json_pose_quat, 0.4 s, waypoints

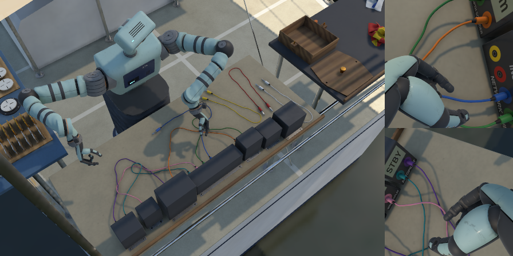R 449 -422 217, 56 66 -50, 18 -68 -71, 18, tips 13 18 105, 12 60 106, 5 37 62. L 577 74 101, 71 -53 -46, 0 -65 76, 18, tips 13 -18 104, 13 -61 105, 5 -36 63. Base. Camera 1327 -500 1628, -45 30 -84, 60 80 -3
{"right": {"position": [0.449, -0.422, 0.217], "rotation": [0.397, -0.865, 0.038, -0.304], "gripper": 0.018, "thumb": [0.013, 0.018, 0.105], "index": [0.012, 0.060, 0.106], "middle": [0.005, 0.037, 0.062]}, "left": {"position": [0.577, 0.074, 0.101], "rotation": [0.386, 0.839, 0.162, 0.347], "gripper": 0.018, "thumb": [0.013, -0.018, 0.104], "index": [0.013, -0.061, 0.105], "middle": [0.005, -0.036, 0.063]}, "base": [0.000, 0.000, 0.000]}

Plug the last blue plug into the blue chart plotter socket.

{"right": {"position": [0.440, -0.417, 0.223], "rotation": [0.395, -0.864, 0.036, -0.309], "thumb": [0.013, 0.018, 0.104]}, "left": {"position": [0.569, 0.078, 0.106], "rotation": [0.388, 0.837, 0.161, 0.351], "thumb": [0.012, -0.018, 0.104], "index": [0.013, -0.060, 0.105], "middle": [0.005, -0.037, 0.063]}, "base": [-0.046, 0.022, 0.000]}
